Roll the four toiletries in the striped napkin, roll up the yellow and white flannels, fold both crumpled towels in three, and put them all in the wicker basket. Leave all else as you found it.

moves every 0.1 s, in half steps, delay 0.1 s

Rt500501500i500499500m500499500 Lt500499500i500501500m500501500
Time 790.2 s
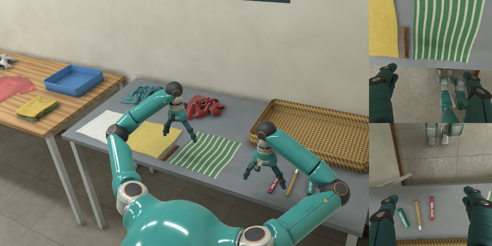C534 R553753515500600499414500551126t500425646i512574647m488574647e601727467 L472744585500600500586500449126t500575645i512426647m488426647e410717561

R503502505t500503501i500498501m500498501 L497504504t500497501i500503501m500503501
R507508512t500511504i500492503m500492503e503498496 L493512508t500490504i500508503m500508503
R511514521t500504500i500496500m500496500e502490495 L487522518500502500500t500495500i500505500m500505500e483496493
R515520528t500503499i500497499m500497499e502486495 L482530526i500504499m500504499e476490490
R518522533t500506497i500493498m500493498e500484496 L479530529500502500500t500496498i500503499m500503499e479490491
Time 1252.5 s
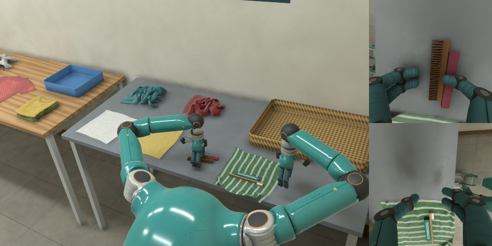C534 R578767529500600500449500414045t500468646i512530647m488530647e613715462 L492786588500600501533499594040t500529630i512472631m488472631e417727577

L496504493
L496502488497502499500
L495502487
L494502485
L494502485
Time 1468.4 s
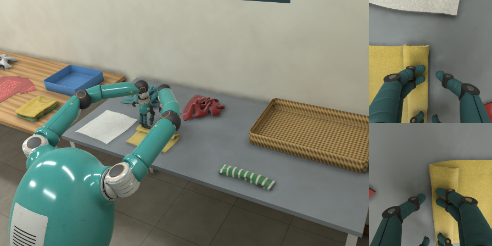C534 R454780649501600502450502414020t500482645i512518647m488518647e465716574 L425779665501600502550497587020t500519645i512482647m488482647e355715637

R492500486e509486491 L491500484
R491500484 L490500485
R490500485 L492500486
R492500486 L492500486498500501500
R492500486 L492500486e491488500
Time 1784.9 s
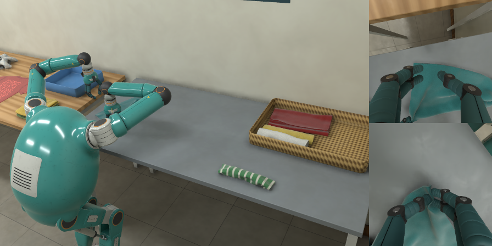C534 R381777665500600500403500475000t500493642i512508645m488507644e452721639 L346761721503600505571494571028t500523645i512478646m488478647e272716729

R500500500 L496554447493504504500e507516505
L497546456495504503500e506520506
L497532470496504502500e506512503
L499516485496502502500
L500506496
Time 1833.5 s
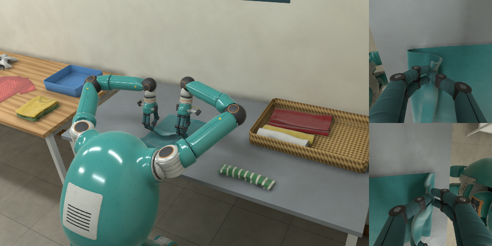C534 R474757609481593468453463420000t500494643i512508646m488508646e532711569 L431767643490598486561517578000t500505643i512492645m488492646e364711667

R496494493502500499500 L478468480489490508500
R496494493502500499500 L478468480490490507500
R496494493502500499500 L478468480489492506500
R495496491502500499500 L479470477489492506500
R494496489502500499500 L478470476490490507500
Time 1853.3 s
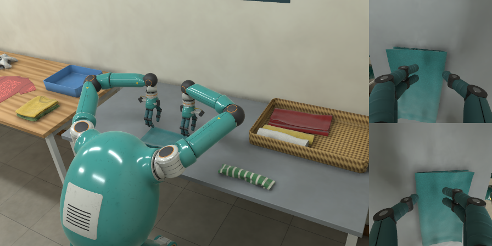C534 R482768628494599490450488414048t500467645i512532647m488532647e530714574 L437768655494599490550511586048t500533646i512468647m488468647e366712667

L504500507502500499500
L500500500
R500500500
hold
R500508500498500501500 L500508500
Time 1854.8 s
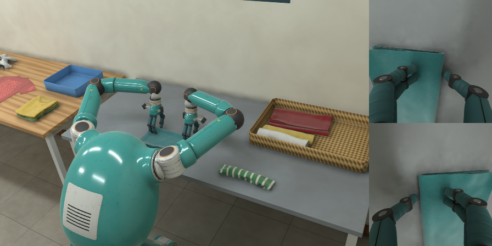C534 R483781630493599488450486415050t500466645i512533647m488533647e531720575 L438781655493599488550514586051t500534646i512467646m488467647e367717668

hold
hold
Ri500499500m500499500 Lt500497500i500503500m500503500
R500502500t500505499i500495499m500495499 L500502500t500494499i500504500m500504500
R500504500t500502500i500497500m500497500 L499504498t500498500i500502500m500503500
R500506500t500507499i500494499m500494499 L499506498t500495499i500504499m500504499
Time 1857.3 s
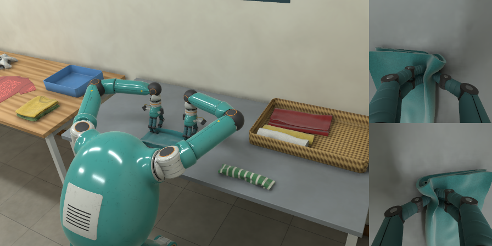C534 R482783629493599488450486414007t500491641i512515644m488515644e531721576 L437782655493599488550514586006t500508639i512485643m488485643e367718668

Lt500491497m500512497
Rt500500501i500497500m500497500 L500506504t500490496i500511497m500512496
Rt500506498i500493498m500493498 Lt500488495i500512496m500514495
Rt500510496i500490497m500490497 Li500513496
Rt500516492i500485494m500485494 L499506503t500487494m500515495
Rt500516492i500484494m500484494 Li500514495
R503506501
Rt500516491m500484494 L500506504i500514495m500516495
Ri500484494 Lt500486493m500516494
hold
L499506503i500515494
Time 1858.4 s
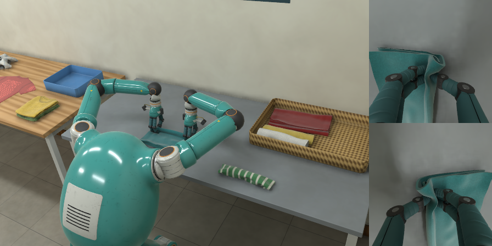C534 R482783629493599488450486414003t500492642i512512644m488512645e531721576 L437782655493599488550514586003t500507641i512487644m488487645e367718668

Lm500516494
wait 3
L500506504
hold
Lt500485492
hold
hold
R503502501 L501500502
R501494502 L501494502
R501486502502500499500 L501486502502500499500
R500478500504500498500t500517491 L500478500504500498500m500516493
R499474498 L500474500
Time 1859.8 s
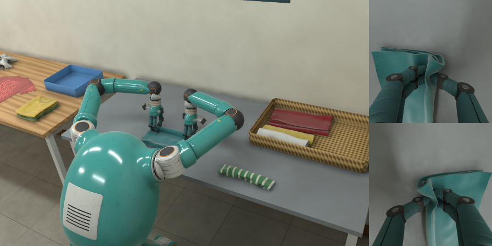C534 R482781630493599489450487414003t500492642i512512645m488512645e531720575 L438780655494599489550513586002t500507641i512488644m488488645e367716668

R500472500504500498500m500484493 L500472500502502499500
R501472502 L501472502504502498500
R502470504503500496500 L502470504504500498500
R503462505506500494500 L503462505507500496500i500515494
R502452508512500493500 L504452507512500493500
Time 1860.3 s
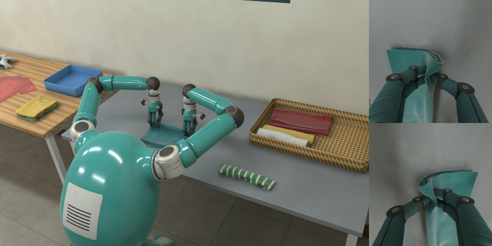C534 R483773630496600492450491414003t500492642i512512645m488512645e531716574 L438772656495600492550510586002t500507641i512488644m488488645e366712667

R504448507514500492500i500485494e498464488 L504448507514500492500
R505448509514500492500 L507446508514500492500t500484492
R505448509512500493500 L505448509512500493500
R507448510511500492500 L506448511512500493500
R507450512511500492500t500518490 L508448514512500493500
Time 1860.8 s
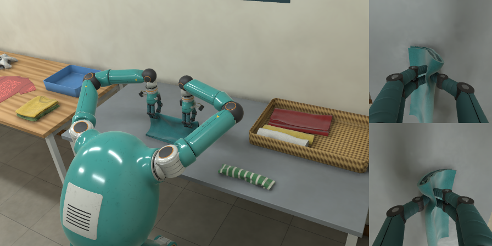C534 R484759633502600504450504414003t500491643i512511645m488512645e530708572 L439758658502600504551496586002t500507642i512488645m488488645e364706665

R509450516514500492500 L509450516514500492500m500516493
R512450523516500491500 L514452522516500491500e499474489
R518450529518500490500 L518450529516500491500
R522452536518500490500e490476499 L522452536518500490500i500515494
R524456539517500489500 L524456539519500490500t500483491
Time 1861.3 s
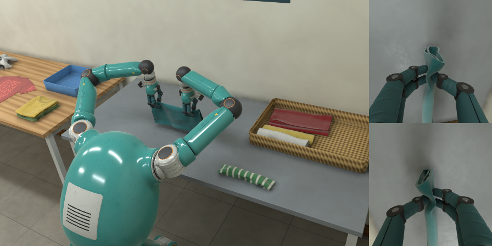C534 R488745639510598518451520415003t500491643i512511645m488511645e528702571 L443744665510598518550480584002t500507642i512488645m488489645e364699663

R524458544518500488500i500485494 L524458544518500488500
R526460543519500490500 L524458544517500489500
R526458543519500490500 L526458543518500490500
R526460543518500490500t500519490 L526460543519500490500m500516493
R527464547518502490500 L525462546519500490500
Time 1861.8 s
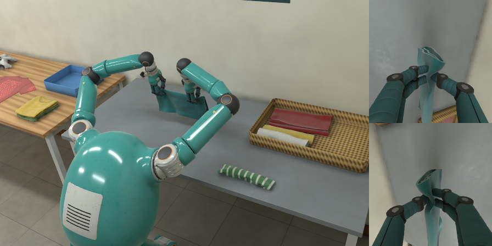C534 R495734651520592533454539420003t500491643i512510645m488511644e525699572 L451733677519592533547462580002t500508642i512489645m488489645e367697661

R527468549519500490500 L526468547518500490500
R529474550518500490500m500485494e491492505 L529476550518500490500i500515493
R529480550516500491500 L529482550516500491500
R529486550515500490500t500520489m500485494 L528486551516500491500t500482490
R528488548515500490500 L528488551515500490500i500515494e512502501
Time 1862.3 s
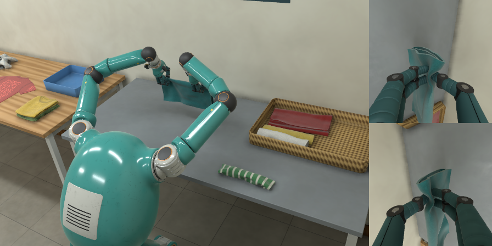C534 R503726665527584546457554427003t500490644i512510645m488510644e522698575 L458725690527584547543446573002t500508643i512489645m488489645e371697661

R525492541512500493500m500485494 L523492542511500492500e509500500
R518494529509500495500 L518492529509500495500
R510498515505500497500 L510496515505500497500
hold
R500500500 L497500499502500499500
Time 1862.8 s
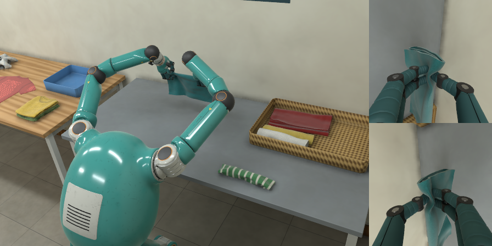C534 R508725673531579553460561431003t500490644i512510645m488510645e522699577 L463723698531579553540439568002t500508643i512489645m488489645e373697661

L497500499
hold
hold
hold
hold
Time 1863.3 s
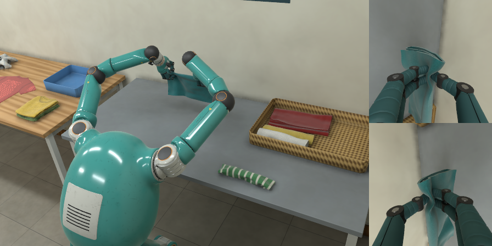C534 R507725673531579553460561432003t500490644i512510645m488510645e522699577 L463723698531579553540438568002t500508643i512489645m488489645e373697661

hold
hold
hold
hold
hold
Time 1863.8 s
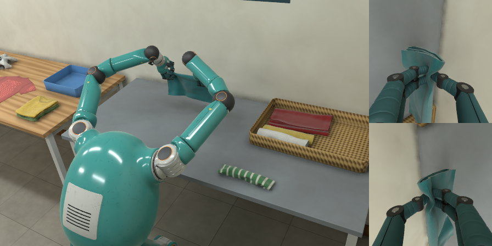C534 R507725673531579553460561432003t500490644i512510645m488510645e522699577 L463724698531579553540438568002t500508643i512489645m488489645e373697661

B500498500
B501495500
B501492500
B501489500
Ri500486494 B501487500
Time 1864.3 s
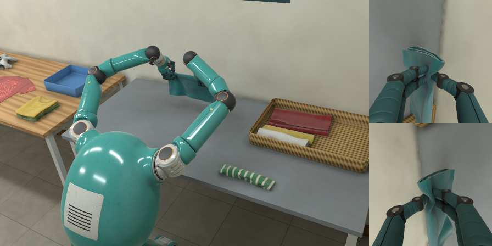C534 R510725672531579553460561432003t500490644i512510644m488510645e524699576 L465724698531579553540438568002t500508643i512489645m488489645e376697660

B502484500
B502482500
B502480500
B503478500
B503476500
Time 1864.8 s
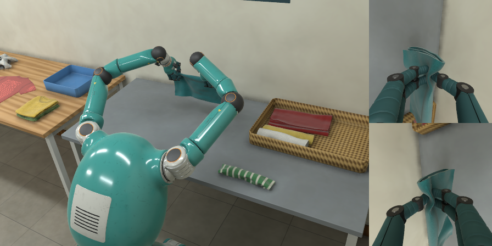C534 R518725668531579553460561432003t500490644i512509644m488510645e534699572 L474724694531579553540438568002t500508643i512489645m488489645e385697656

B503474500
B503472500
B504470500
B504468500
B504466499
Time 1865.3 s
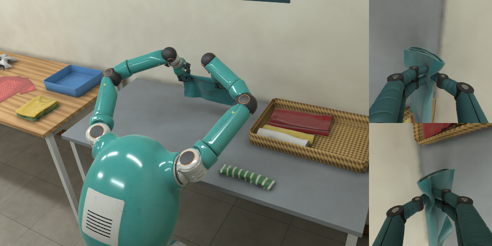C534 R532724662531579553460561432003t500490644i512509644m488510645e548699566 L488723688531579553540438568002t500508643i512489645m488489645e399697650

B504465499
B504464500
B504463500
B504462500
B505461500
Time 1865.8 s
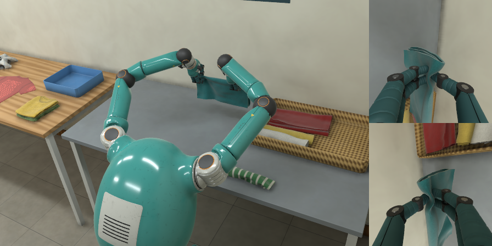C534 R550725654531579553460561432003t500490644i512509644m488510645e566699557 L506724680531579553540438568002t500508643i512489645m488489645e417697642

B505460500
B505460500
B505460500
B505460500
B504460500
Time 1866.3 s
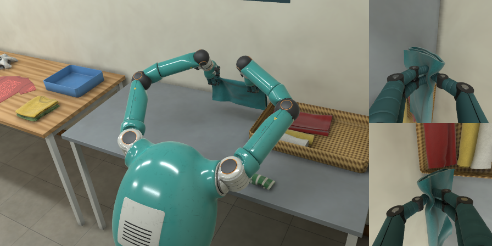C534 R570725646531579553460561432003t500490644i512509644m488510645e586699549 L526723671531579553540438568002t500508643i512489645m488489645e437697633

B504460500
B505460500
B505460500
B505461500
B504462499
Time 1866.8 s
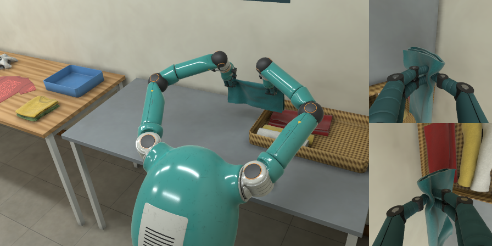C534 R590725637531579553460561432003t500490644i512509644m488510645e606699540 L546724663531579553540438568002t500508643i512489645m488489645e457697624

B504463499
B504464500
B504466500
B504467500
B504469500
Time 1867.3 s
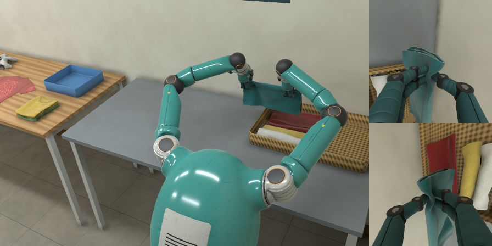C534 R608725629531579553460561432003t500490644i512509644m488510645e624699532 L564724655531579553540438568002t500508643i512489645m488489645e475697617

B504470500
B503472500
B503474500
B503476500
B503478500
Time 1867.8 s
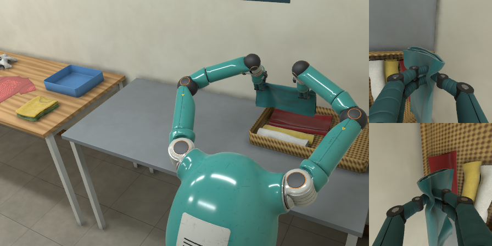C534 R622725623531579553460561432003t500490644i512509644m488510645e637699526 L578723648531579553540438568002t500508643i512489645m488489645e489697611

B502481500
B502483500
B501485500
B501488500
B501490500
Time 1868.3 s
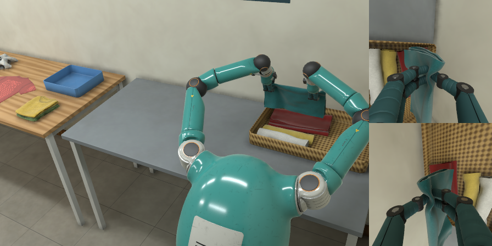C534 R631725619531579553460561432003t500490644i512509644m488510645e645699523 L587724645531579553540438568002t500508643i512489645m488489645e497697607

B501493500
B501495500
hold
hold
hold
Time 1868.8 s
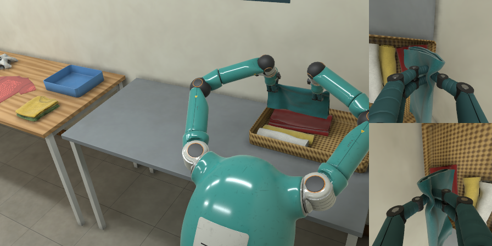C534 R634725618531579553460561432003t500490644i512509644m488510645e648699522 L590724643531579553540438568002t500508643i512489645m488489645e499697606

hold
hold
hold
hold
hold
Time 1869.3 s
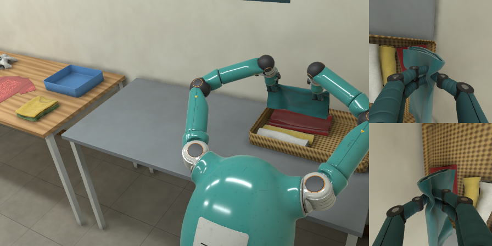C534 R634725618531579553460561432003t500490644i512509644m488510645e648699522 L590724644531579553540438568002t500508643i512489645m488489645e499697606

hold
hold
hold
hold
hold
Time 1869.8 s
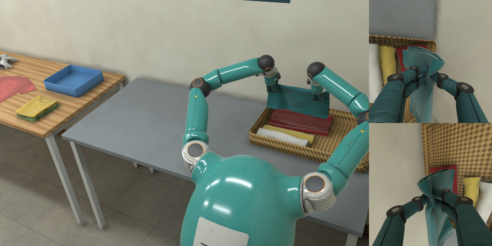C534 R634725618531579553460561432003t500490644i512509644m488510645e648699522 L590724644531579553540438568002t500508643i512489645m488489645e499697606

hold
hold
hold
hold
hold
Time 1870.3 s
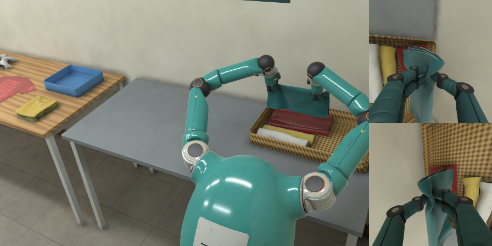C534 R634725618531579553460561432003t500490644i512509644m488510645e648699522 L590723644531579553540438568002t500508643i512489645m488489645e499697606

hold
hold
hold
hold
R504510503500498500500 L503510501498498501500
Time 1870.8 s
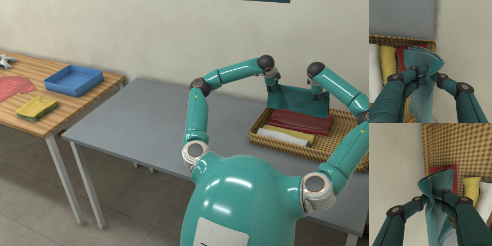C534 R634725618531579553460561432003t500490644i512509644m488510645e648699522 L590723644531579553540438568002t500508643i512489645m488489645e499697606

R510520506498496501500 L506522499498496501500
R516534509496494502500 L511536499496494502500
R519540510496494502500 L513542500496494502500
R515544508496494502500 L512544501496494502500
R510542506496496502500 L507542501496496502500
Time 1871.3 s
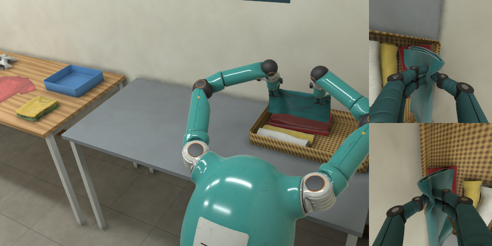C534 R637733620527581552463559428003t500490644i512509644m488510645e650704522 L592733643527581552538441571002t500508643i512489645m488489645e503700607

R505540504496498502500 L503540501495498503500
R502538504496500502500 L501540502495500503500
R501538502496500502500 L502538504496500502500
R502538504496500502500 L502538504496500502500
R505536509496500502500 L504536507496500500500
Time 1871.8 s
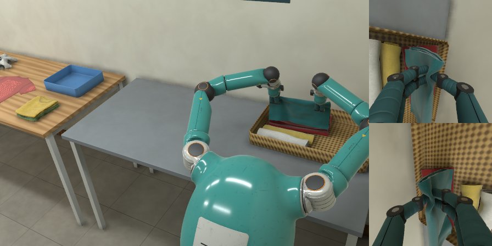C534 R638744621525583549462555426003t500490644i512509644m488510645e651709523 L593744644525583549538445574002t500508643i512489645m488489645e504705609

R507532512 L507532512496500500500
R509530516498500501500 L508530519
R510526519498500501500e492506514 L511526521498500501500
R512526523498500501500 L511526524
R512524526498500501500 L511526524498500501500m500516493
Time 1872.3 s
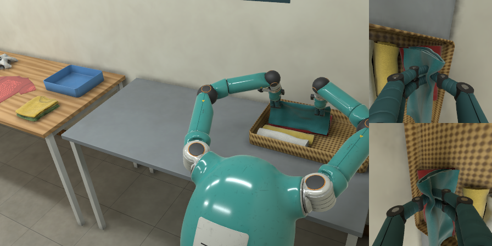C534 R641752625525585547461553425003t500490644i512509645m488510645e650712527 L595752648524585547539447576002t500508643i512489645m488489645e507709610

R513526525 L512526526
R514526526 L513526525
R514526526500500500500 L513526525
R512526526 L513524527498500501500
R513526525498500501500 L512526526
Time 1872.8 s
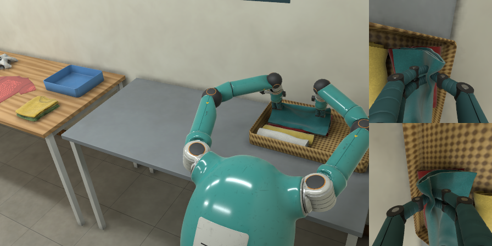C534 R644759632524585546461552424003t500490644i512509645m488510645e646716532 L599759655524586546539448576002t500508643i512489645m488489645e512714610

R513524525 L512526523
R511522524 L512524523500500500500
R512524523500500500500 L511522524
R512526523 L510524522
R511524521 L510524522498500501500
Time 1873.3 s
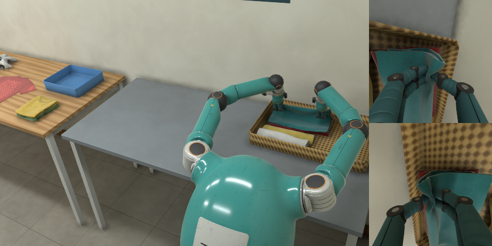C534 R647766639523586545461550423003t500490644i512510645m488510645e641721537 L602765662523586545539449577002t500508643i512489645m488489645e518718609

R509520520500500500500 L510522519
R510520518 L510520518
R509520516 L506520515
R507518512 L505518513
R505512509 L506512511
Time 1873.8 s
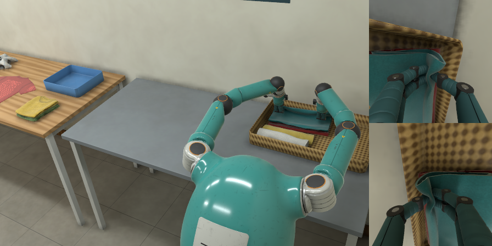C534 R649772643523587545461550423003t500490644i512510645m488510645e637725542 L604771666523587544540450577002t500508643i512489645m488489645e523722607

R504508507 L504508507
hold
R501502502
L500500500
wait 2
R500498500 L501498502
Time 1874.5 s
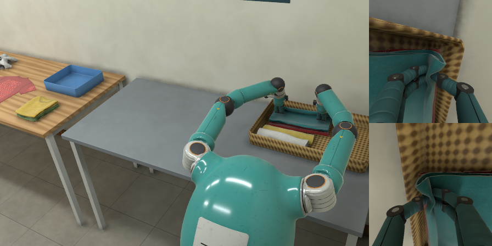C534 R650773644523586545461550423003t500490644i512510645m488510645e636726543 L605772667523587544540450577002t500508643i512489645m488489645e524723607

R501496502 L501496502
R502492504t500515493i500490496m500489496 L502494504t500487494i500511496m500512496
R500492504t500502499i500501500m500500499 L501494506t500501500i500501500m500501500
R503492505t500492502i500507502m500507502 L501492506t500510502i500494501m500494501
R504492507t500491502i500508502m500507502 L503492505t500510502i500493501m500493501
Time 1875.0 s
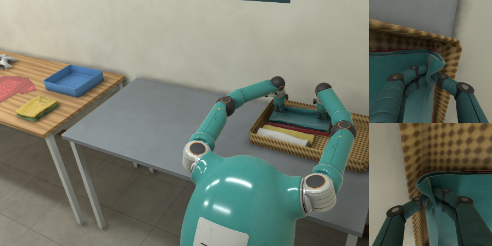C534 R650771645523586545461550423007t500488644i512512645m488513645e634725544 L605771668523587544540450577007t500511644i512488646m488488646e526723606

R505492509504500498500t500489502i500509502m500509502 L505492509505500497500t500512502i500491501m500491501
R505492513507500496500t500494501i500505501m500505501 L507492512510500497500i500494501m500494501
R509492516511500494500t500497500i500503500m500503500 L507492517513500495500t500503500i500497500m500497500
R509492516512500493500t500502500i500499500m500499500 L510492515512500493500t500499500i500501500m500501500
R508490511514502492500 L507490512512500493500t500494499i500505499m500505499
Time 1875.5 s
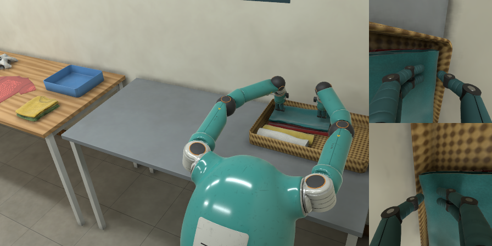C534 R652769648526582551463557427024t500479646i512520647m488520647e633725544 L607768672526582551538443573025t500522645i512480647m488480647e525723606

R505486509512502493500 L505484509512500493500t500498500i500502500m500502500
R501476502502500499500 L499474503504500498500t500496499i500503499m500504499
R496466497491498505500t500500499 L497468495491500505500t500501500i500499500m500499500
R493460490486498508500 L495462487484500509500
R490458481484500509500t500499500i500501500m500501500 L492460481484500509500t500503501i500498501m500497501
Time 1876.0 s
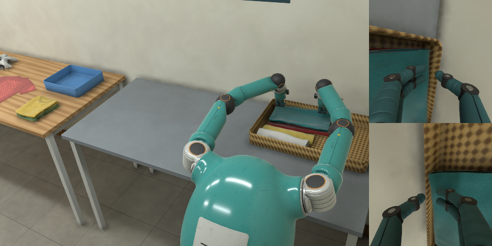C534 R652762649526583550462556426020t500481645i512518647m488518647e631722545 L607761672525583550538444573019t500519645i512483646m488483646e527719605

R484454470486500508500 L487454471485500506500
R480450463488500507500t500498500i500502499 L483450464486500508500i500498500m500498500
R481448460488500507500m500501500 L479446461488500507500t500501500
R482450462488500507500i500501500m500501500e501462490 L481450460488500507500t500501500m500499500
R483460468489500506500t500499500e499466494 L483460468489498506500i500499500
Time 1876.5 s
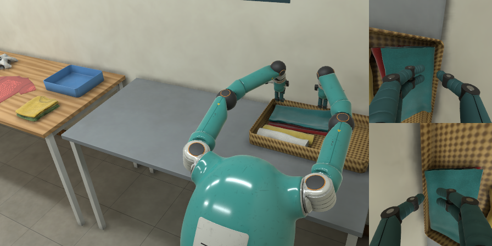C534 R647749639520590540459544420024t500479645i512520646m488520647e631713543 L602748662520590540541456579024t500521646i512480646m488480647e526711603

R488470477491500505500 L488472477493500504500
R495486487 L493486488495500503500
hold
hold
hold
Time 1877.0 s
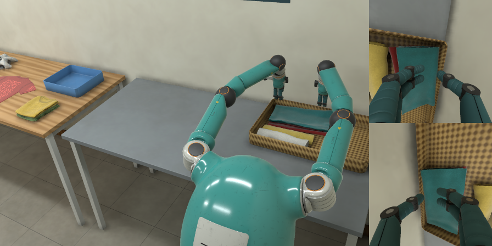C534 R646745636518591536458540419025t500479645i512520647m488520647e631710542 L600744659518591536542460581024t500521646i512480646m488480647e526709603

B499500500
B490500500
L500500500 B476500499
B466501499
B466501499
B477500500
